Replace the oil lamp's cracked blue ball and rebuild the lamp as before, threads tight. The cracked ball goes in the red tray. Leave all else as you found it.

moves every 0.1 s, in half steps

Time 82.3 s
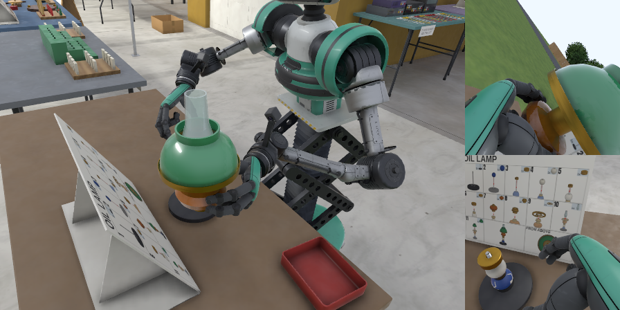C533 R469614448533579449415501447072t515503624i524590625m506591625r490540566l479539560e478602568 L490594367408495462462496592079t513503625i523409626m505407625r492470577l478458551e601625428

R529512399504512505500e516496397
R520508428e515494425
R512504460501506502500
hold
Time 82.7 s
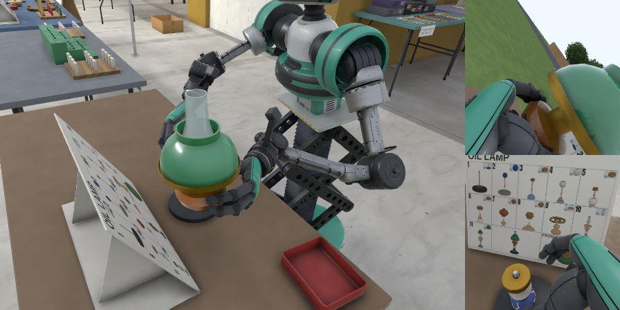C533 R473616433529581449413501451072t515503624i524590625m506591625r490540566l479539560e480601552 L490594367408495462462496592079t513503625i523409626m505407625r492470577l478458551e601624428

hold
hold
hold
hold
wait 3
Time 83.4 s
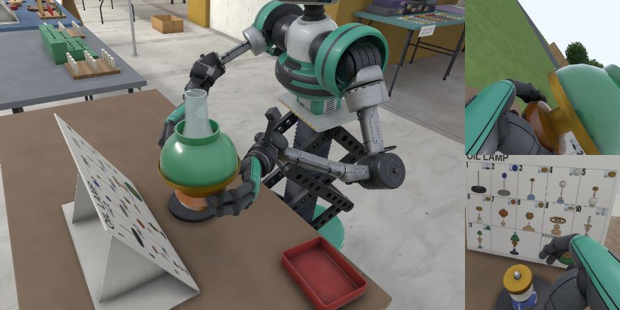C533 R473617432528581448412500452072t515503624i524590625m506591625r490540566l479539560e481601551 L490594367408495462462496592079t513503625i523409626m505407625r492470577l478458551e601624428

R508516491t500503500i500496500m500497500
R516534480t500505500i500494500m500495500
R519542475t500505500i500494500m500495500
R517538475t500505500i500494500m500495500
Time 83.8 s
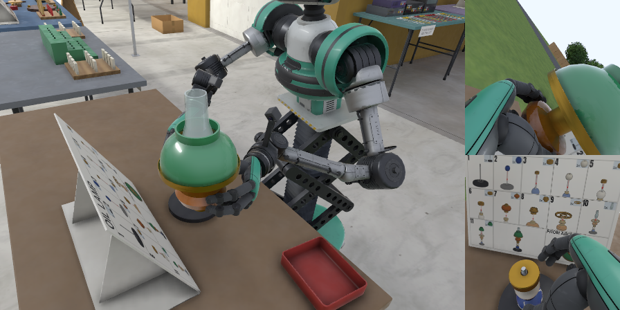C533 R475622428529581449412500452064t515507624i524585625m506586625r490540566l479539560e483604549 L490594367408495462462496592079t513503625i523409626m505407625r492470577l478458551e601624428

R514534478t500505500i500494500m500495500
R514530480i500495500m500495500
R509518489t500504500i500495500m500495500
Rt500504500i500495500m500495500
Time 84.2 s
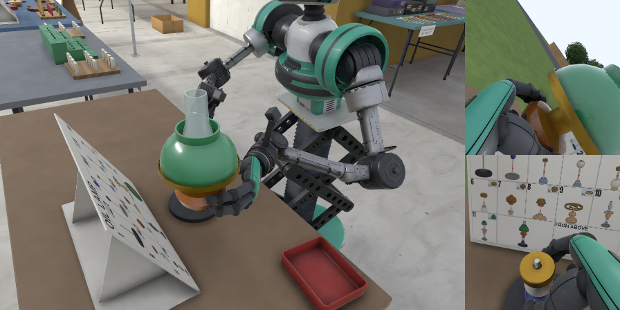C533 R478628425529581449412501452054t515512624i524580625m506581625r490540566l479539560e486606546 L490594367408495462462496592079t513503625i523409626m505407625r492470577l478458551e601624428

Rt500504500i500495500m500495500
Rt500504500i500496500m500495500
Rt500504500i500496500m500495500
Rt500504500i500496500m500495500
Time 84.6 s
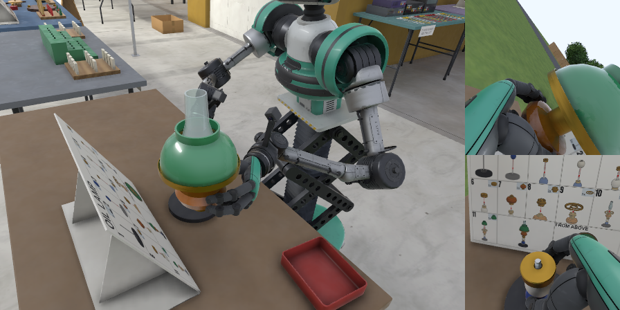C533 R478629424528581448412500452043t515517624i523573625m506574625r490540566l479539560e486606546 L490594367408495462462496592079t513503625i523409626m505407625r492470577l478458551e601624428

Rt500504500i500496500m500495500
Rt500504500i500499500m500499500
Ri500499500m500498499
Rt501512498i499495499m500494498r500501498l500500498
Rt502520496i499490498m500490497r500500497
Rt502521495m500489497l501500497
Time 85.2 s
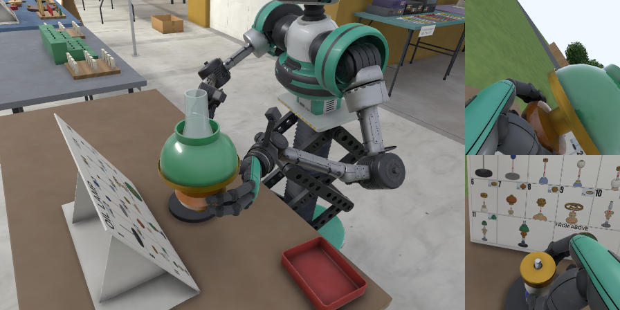C533 R478629424528581448412500452037t515520624i523571625m506572625r490541564l479539558e486606546 L490594367408495462462496592079t513503625i523409626m505407625r492470577l478458551e601624428

Rt502522494i499488497m500488496r500500497
R501498502500498500500m500488496r500500497l501501497
R501488502
R501470502500500500500t501521495r500500497l500500498
R503448501l500500498e488478496
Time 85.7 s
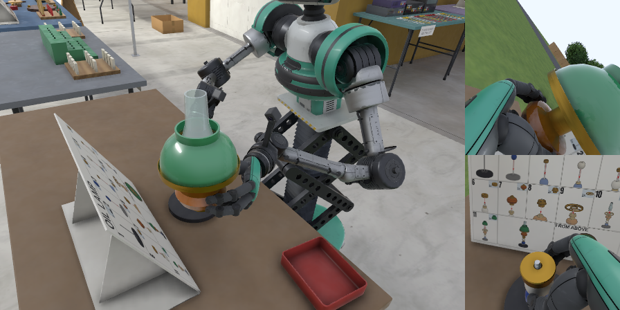C533 R478627424529581449413501451036t515520624i524570625m506571625r490540560l479540555e485605545 L490594367408495462462496592079t513503625i523409626m505407625r492470577l478458551e601624428

R503432501e485470493
R501424504r500501497l500501498
R501424504
R501434502
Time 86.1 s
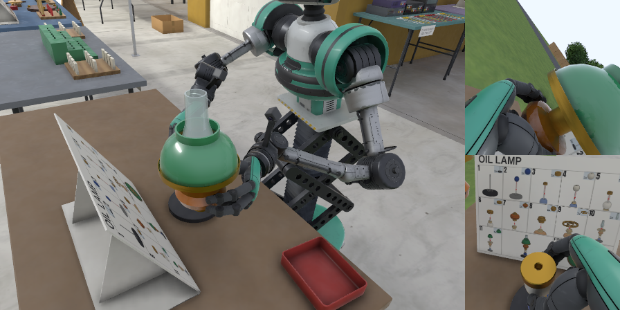C533 R478615424529581449412500452036t514520624i524570625m506571625r490541558l479540553e483599544 L490594367408495462462496592079t513503625i523409626m505407625r492470577l478458551e601624428

R501446502
R501466502t503522495r499501499l500501499
R501482502
hold
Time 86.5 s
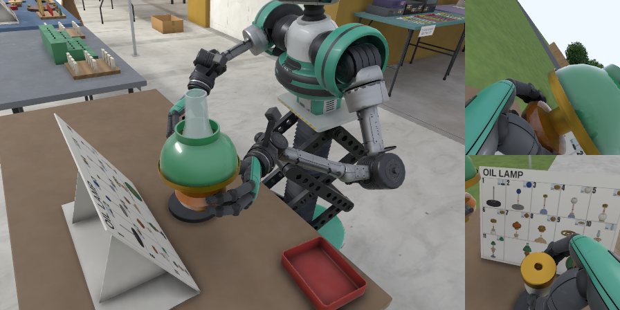C533 R478606424529581449412501452036t514520624i524570625m506571625r490542556l478541551e482596542 L490594367408495462462496592079t513503625i523409626m505407625r492470577l478458551e601624428

Rr500502499
hold
R496496512
R485496530500502500500
